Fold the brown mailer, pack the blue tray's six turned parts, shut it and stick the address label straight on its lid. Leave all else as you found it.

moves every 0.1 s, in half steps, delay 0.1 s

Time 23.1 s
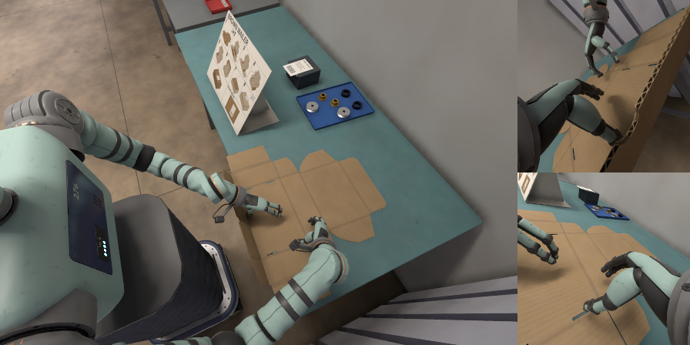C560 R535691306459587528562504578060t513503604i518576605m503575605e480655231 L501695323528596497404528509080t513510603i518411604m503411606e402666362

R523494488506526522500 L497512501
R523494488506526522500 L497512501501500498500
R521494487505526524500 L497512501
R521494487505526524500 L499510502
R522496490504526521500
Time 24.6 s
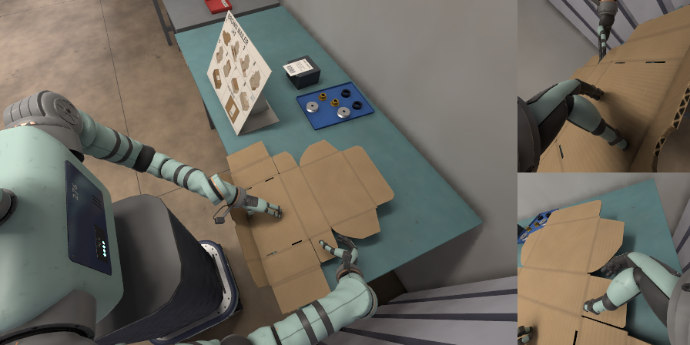C560 R552687298452547574585547526060t513503604i518576605m503576605e486651230 L501696323527596497404527509080t512511603i518411604m503411606e401666361

R520492489506526522500m501500500 Lm501500499
R519494491504524521500
R517494490504524521500
R517496490506526522500
R515504491505522519500
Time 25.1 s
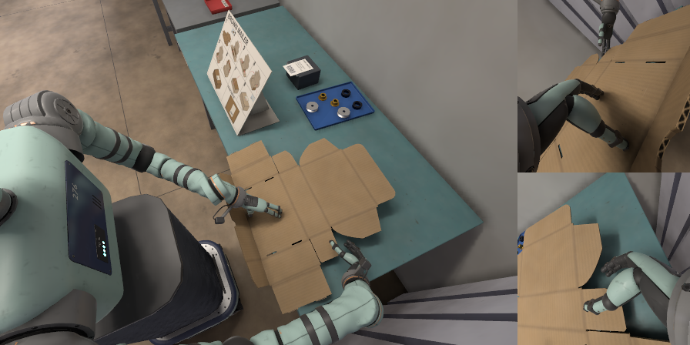C560 R558685295462534586577563509061t513503604i518576605m504576605e487650229 L501696323527596497404528509080t513511603i518411604m504410605e401666362

R511512494504518517500
R502520505502512510500
R492526523500506504500 Lm500500501
R482518547 Lt502499501
R476504566
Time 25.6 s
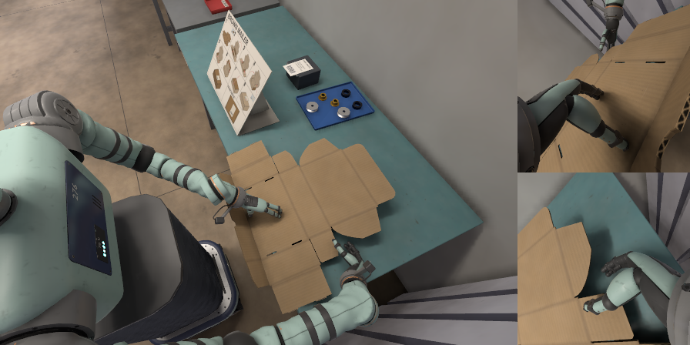C560 R558691300468529590571570503061t513503604i518576605m504576605e486650233 L501696323527596497404528509080t512511603i518411604m504410605e401666362

R473496573
R473494569503500499500
R480490542513498499500
R487484510527498498500 Lt502499500m499500500
R491480492533498499500
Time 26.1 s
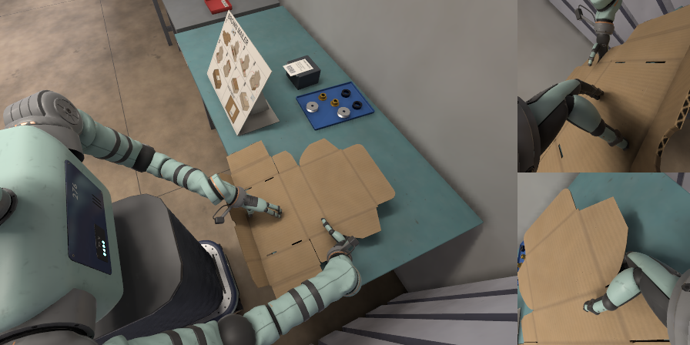C560 R552688313467517593572568513061t513503604i518576605m504576605e483653239 L501696323528596497404528510080t513511603i518411604m504410606e401666362

R492480488533498499500 Lt502498500
R495486491522500499500
hold
R498498499
Lt503497501
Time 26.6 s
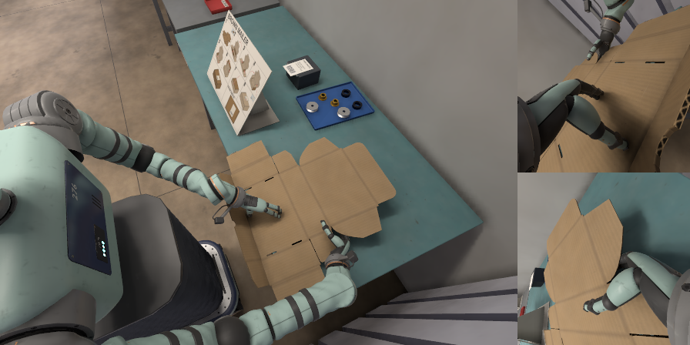C560 R551686312467505594572565522061t513503604i518576605m504576605e481654239 L500696323528596497404528510080t513511603i518411604m503410605e401666362

Lt503496501
Lm500501500
R498496499 Lt503495501
Lt503494501
Lm499502500
Lt503495501
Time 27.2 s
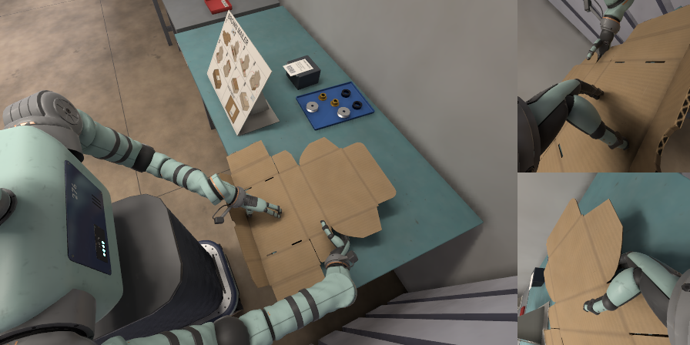C560 R551686311467505594572565522061t513503604i518576605m504576605e481654238 L500696323527596497404527510080t513510603i518411604m503410605e401666362

Lt503496500
Lm500502500
L502506501499498497500t503495501m500502500
L504506500500498511500
L505506498502500525500e539492499
L506504496502500531500t502495501m500503501
L504504495503500534500
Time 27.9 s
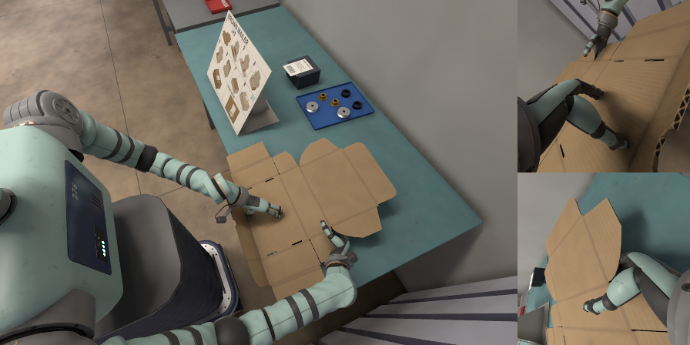C560 R552686311467505594572566522061t513503604i517576605m504576605e481655238 L501697323512599499401512509080t515507603i518411604m502410604e408665361

L502508494504500532500t499500501
Ri501499500 L500514496502500527500t498503501e543484496
L497512497501500518500t498504500e528486505
Ri501498501 L496510500t498503499m503504502
L496512500499502506500m503505503
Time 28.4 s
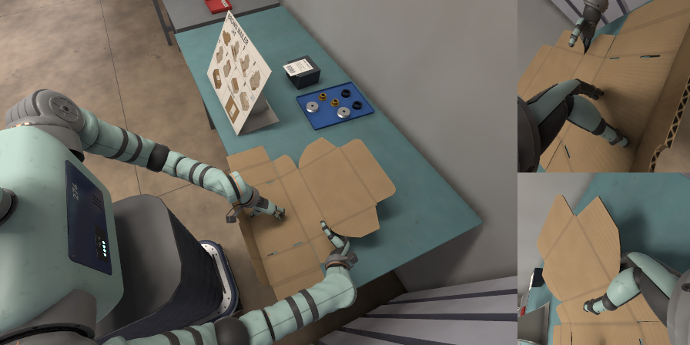C560 R551686311467505594572566522061t513503604i517577605m504576605e481654238 L501698322496600501400496509080t514509604i518411604m501408603e416662360

Ri501497501 Lm504505503
Lm504506503
R497494501502498496500i501497500 Lm504506503
R491484496511498489500 L496512498
R481472490523498482500i501497500 Lm504507503
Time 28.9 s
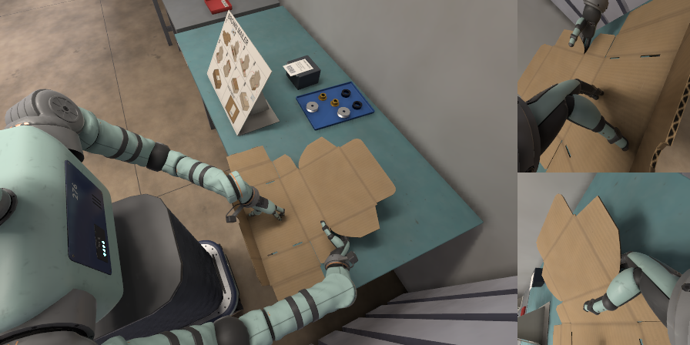C560 R551685311467502594574563525061t513503604i518576606m504576605e479655238 L501698322496600501400496509080t512511603i518411604m502409604e416662360

R473468486524498473500 Lm504507503
R469468487520500469500e460528483
R464470487511500468500e459526469 Lm504507503
R462472486501500466500e462522462 Lm504507503
R462476488493498465500e469516456
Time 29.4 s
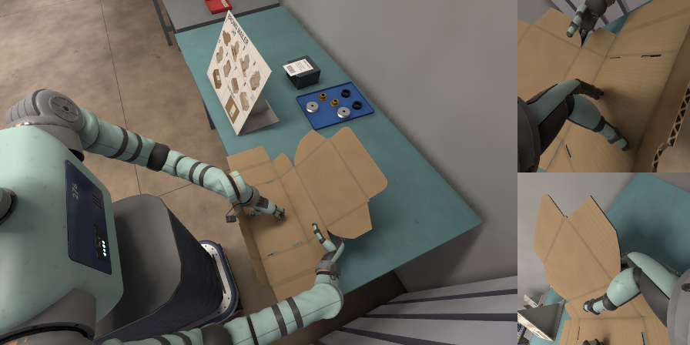C560 R542677307466500594588536532061t513503604i518576605m504576605e468663231 L502697323497600501400497509080t512511603i518411604m503409605e416662360

R462480488490498463500i500497500e472514458 Lm504507503
R461486490489496465500
R461488490489494465500 Lm505508502
R460492487492494464500
R456496486496494464500i500499500
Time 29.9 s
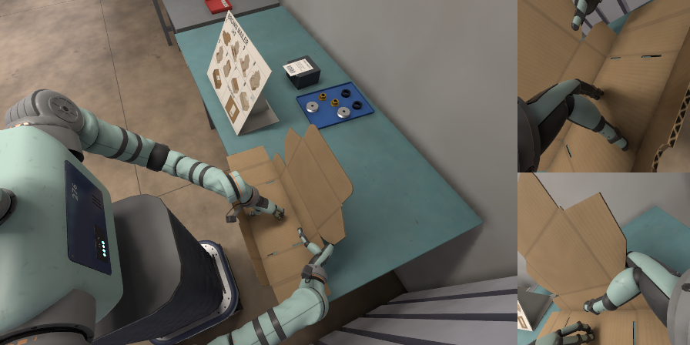C560 R533675304467519592594511532060t513503604i518575605m504576605e459667223 L502697322497600501400497509080t512511603i518411604m503410606e416662360

R452500486503490462500e463510480
R451506488509488463500e467508480 Lm503504502
R453512489510490465500m499499500e472506484
R456516490509490465500i499496500e476504485 Lm502498502
R463520491507490468500e479502498 Lm502495502
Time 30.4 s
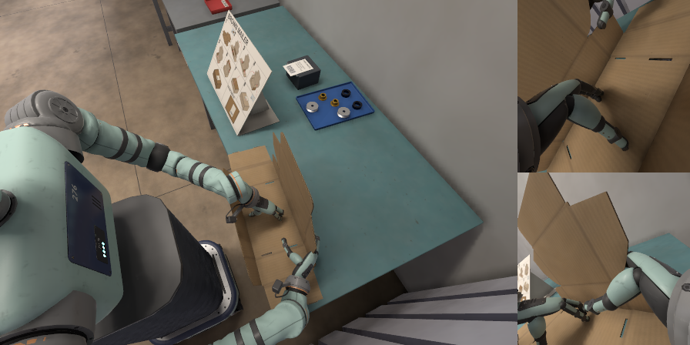C560 R520678298468523592589474537061t513503604i519577605m503576605e449669218 L501697322496600501400496509080t512510603i518411604m505418606e416662360

R472518495505492478500m500499500 Lm501493501
R498502504498498499500i499496500 Lm501492501
R524486515489504521500 Lm501491500
R539478521487506531500 Lm500490500
R540478524486508533500i499498501 Lm500489500
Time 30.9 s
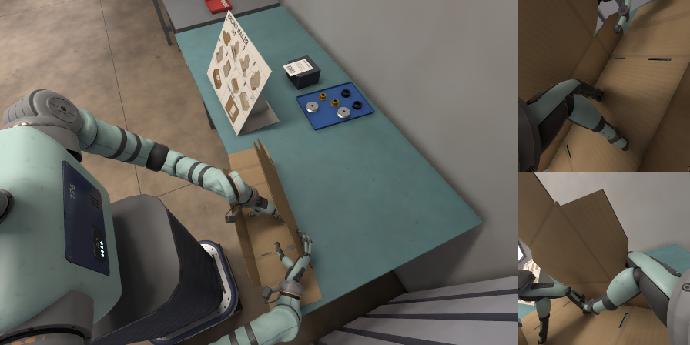C560 R520678299467523591589476538059t513503604i518574605m503576605e452668217 L501697322496600501400496509080t513511603i518411604m505417606e416662360

R541480526486508533500i499499501 Lm500487500
R542482524487508531500i499500501 Lm501487500
R543488522493508532500 Lm503488499
R542494520499506532500i500501500 Lm504490499
R539500516504504532500i501501499 Lm505494499
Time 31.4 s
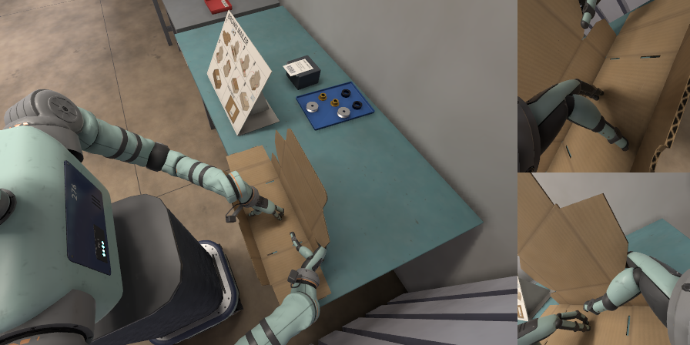C560 R533675304466517593594511533059t513503604i516574606m503576605e465663216 L501698323497600501400497509080t513510603i518411604m501407605e415662360

R538506514507504534500 Lm505496500
R537510511509504534500 Lm505497500
R537514509509504534500i501501500 Lm505499501
R538518508507502534500i501501500 Lm505500501
R539522510505500535500 Lm505501501
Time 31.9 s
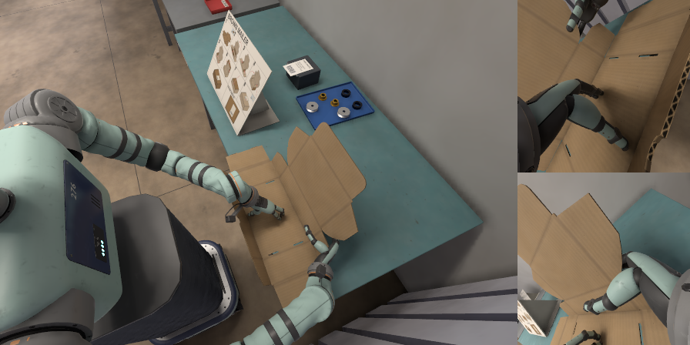C560 R541677308465499594588535533060t513503604i518575605m503576605e474659223 L501698323497600501400497509080t512510603i518411604m502406605e415662360

R537524509495500533500i500501500 Lm505502501
R536524502487500529500
R535516463488500519500 Lm505503501
R536504422 Lm505504501
R538498401 Lm505504502
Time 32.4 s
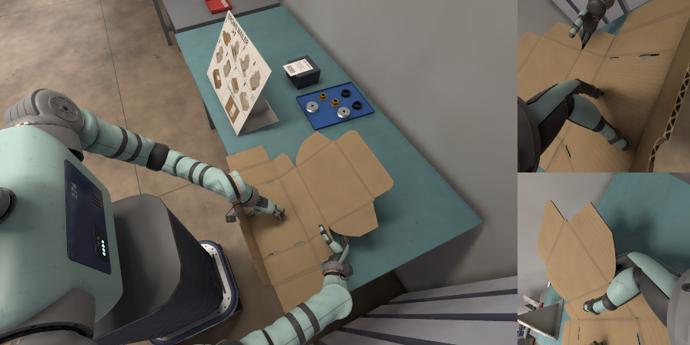C560 R553682301466495594576557531060t513503604i518576605m503576605e484652225 L501698323497600501400497509080t512511603i518411604m503406604e415662360

R534498406 Lm505505502
R520496443 Lm505506503
Lm505507503
hold
R497498501 Lm505508503
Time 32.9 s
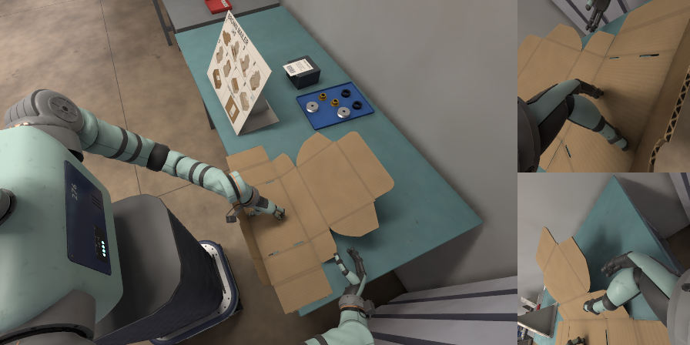C560 R557682288466495594576557531060t513503604i518576605m503576605e486650221 L501698323497600501400496509080t512511603i518411604m504407604e416662360

R494496493t500497500i500502500m500503500 Lm504509503
R480486461t500495500i500504500m500505500
R459476433501500498500i500504500 Lm504510502
R448476432501500492500
R448484449501498483500 Lm504511502
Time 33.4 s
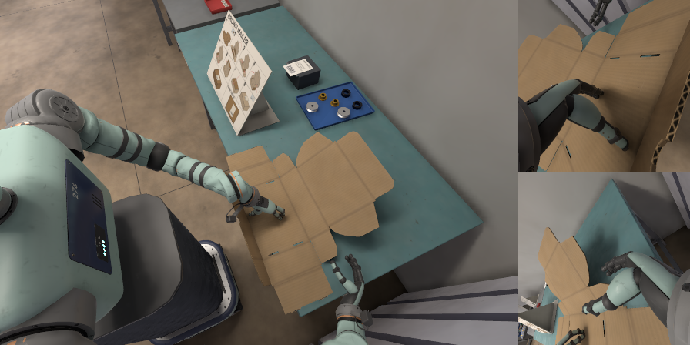C560 R551679279466496594577556530069t513498604i518580605m503580605e477654207 L502698323497600501400497509080t512511603i518411604m504407605e416662360

R450498470500496474500
R452506486499496467500 Lm503511503
R451510492498496464500 Lm503512503
R451510492498496464500
R451508492500494465500 Lm503512503
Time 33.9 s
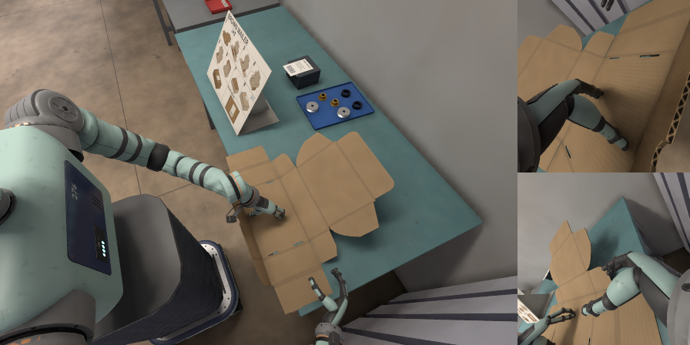C560 R538681272464508593589533531070t513498604i518580605m503580605e462660201 L502698322497600501400497509080t512510603i518411604m504408605e416662360

R451508492500494465500 Lm502513503
R450510494499496462500
R450510494498496464500 Lm502514503
R451510492500496465500
R451510492500496465500
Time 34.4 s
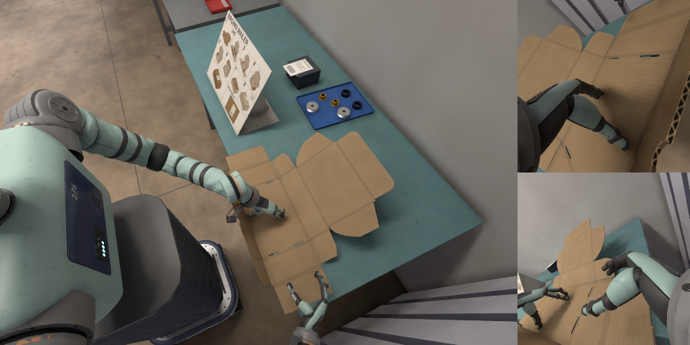C560 R525684270466522591594502534070t513498604i518580605m503580605e447665202 L502698322497600501400497509080t512510603i518411604m504408605e416662360

R450510494498496464500 Lm502515503
R450510494498496464500
R449510493498496464500 Lm502515503
R451508497499496467500
R459504526499496478500 Lm502516503
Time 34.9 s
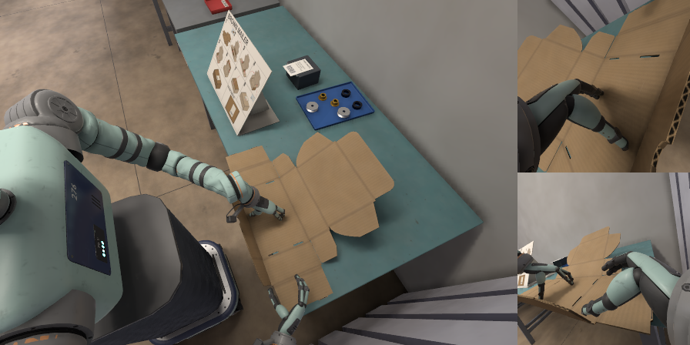C560 R511688268474535590588471537070t513498604i518580605m503580605e432668206 L502698322497600501400497509080t512510603i518411604m504409605e416662360

R471500553500498489500e481506518
R499490554e511502505
R527480544
R542478544 Lm502517502
R545482552498498499500 Lm502518502
